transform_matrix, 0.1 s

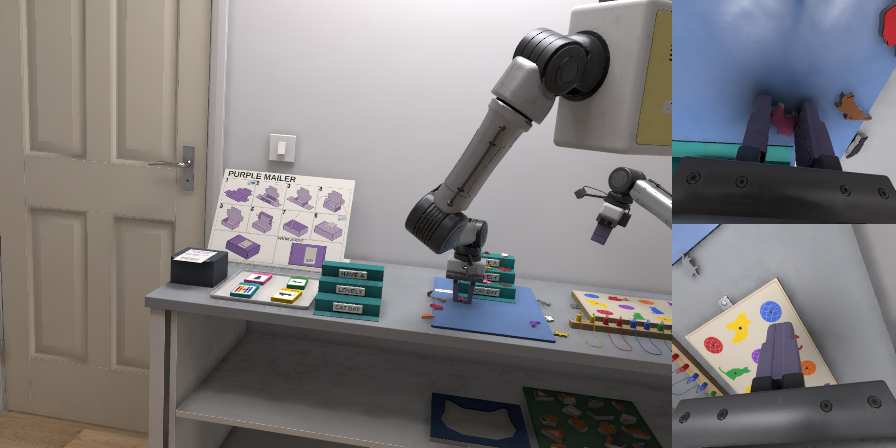R 307 -327 936, 23 15 -96, 53 -85 -1, 0. L 368 87 782, 0 0 -100, 69 72 0, 25. Base. Camera -807 1117 1250, 86 -47 -19, -46 -88 7
right matrix: 0.819 0.526 0.230 0.307 0.505 -0.850 0.149 -0.327 0.274 -0.006 -0.962 0.936; gripper: 0.000
left matrix: -0.722 0.692 -0.001 0.368 0.692 0.722 0.002 0.087 0.002 0.000 -1.000 0.782; gripper: 0.025
base: 0.000 0.000 0.000

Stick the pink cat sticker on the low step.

right gripper: 0.001
left matrix: -0.722 0.692 -0.001 0.368 0.692 0.722 0.001 0.089 0.001 0.001 -1.000 0.804; gripper: 0.024
